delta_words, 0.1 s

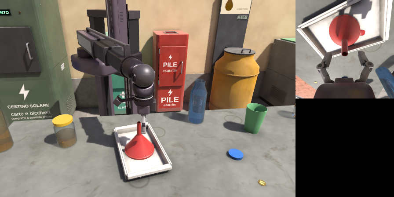R -15 407 605, 0 100 0, 2 0 100, 61. Camera 520, 0 44 90, 100 0 0

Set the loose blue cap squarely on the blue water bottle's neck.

R right 47 near 4 ccw 8 open 8
